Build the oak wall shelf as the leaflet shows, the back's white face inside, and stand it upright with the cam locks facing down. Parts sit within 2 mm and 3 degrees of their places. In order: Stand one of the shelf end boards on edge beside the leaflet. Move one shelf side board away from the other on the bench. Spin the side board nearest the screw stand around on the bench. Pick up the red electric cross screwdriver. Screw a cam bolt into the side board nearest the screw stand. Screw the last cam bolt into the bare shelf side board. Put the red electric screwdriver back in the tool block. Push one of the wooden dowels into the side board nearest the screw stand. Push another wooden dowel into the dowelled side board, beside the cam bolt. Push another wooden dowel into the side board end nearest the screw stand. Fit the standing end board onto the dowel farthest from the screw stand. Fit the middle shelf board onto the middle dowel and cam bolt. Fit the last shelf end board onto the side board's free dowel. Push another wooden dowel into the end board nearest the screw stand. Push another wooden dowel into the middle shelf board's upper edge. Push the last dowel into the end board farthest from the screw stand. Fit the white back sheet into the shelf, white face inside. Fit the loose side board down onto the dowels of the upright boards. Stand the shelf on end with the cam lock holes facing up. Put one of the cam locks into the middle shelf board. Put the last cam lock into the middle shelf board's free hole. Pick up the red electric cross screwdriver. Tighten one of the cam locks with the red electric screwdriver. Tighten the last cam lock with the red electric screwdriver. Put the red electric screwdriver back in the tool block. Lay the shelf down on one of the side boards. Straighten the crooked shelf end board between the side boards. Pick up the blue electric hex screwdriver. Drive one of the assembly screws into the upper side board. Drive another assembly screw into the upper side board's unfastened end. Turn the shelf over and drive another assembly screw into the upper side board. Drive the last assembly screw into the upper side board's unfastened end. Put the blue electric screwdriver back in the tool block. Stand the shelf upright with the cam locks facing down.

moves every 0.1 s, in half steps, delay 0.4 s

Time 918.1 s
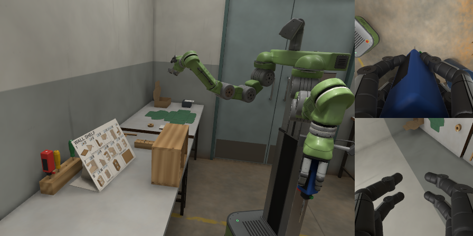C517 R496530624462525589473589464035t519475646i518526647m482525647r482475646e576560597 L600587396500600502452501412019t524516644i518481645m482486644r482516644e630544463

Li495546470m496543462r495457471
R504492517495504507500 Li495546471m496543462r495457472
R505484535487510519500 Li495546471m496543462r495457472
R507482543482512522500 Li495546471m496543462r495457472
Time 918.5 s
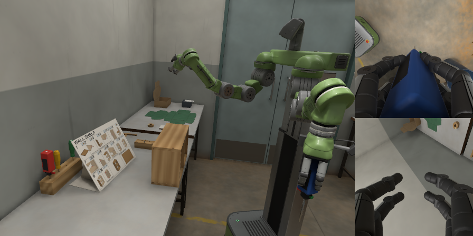C517 R496529627463527589468586461035t519475646i518526647m482525647r482475646e575559598 L600587396500600502452501412019t524516644i518481645m482486644r482516644e630544463

R506482542484510521500 Lt496469481i495546470m496543461r495457471
R506484536485510520500 Li495546470m496543461r495457471
R505486532485510520500 Li495546471m496543462r495457472
R507484533484512521500 Li495546471m496543462r495457472
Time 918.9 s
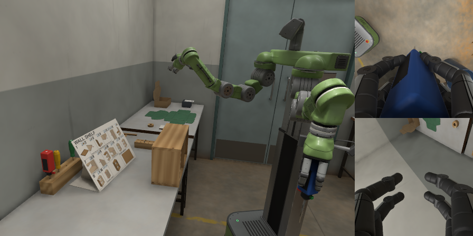C517 R496528629464528589462582458035t519475646i518526647m482525647r482475646e574558600 L600587395500600502452501412019t524516644i518481645m482486644r482516644e630544463

R510482541482514525500 Li495546471m496543462r495457472
R510480544482514525500 Li495546471m496543462r495457472
R510482541484512521500 Li495546471m496543462r495457472
R509486536485510520500 Li495546471m496543462r495457472
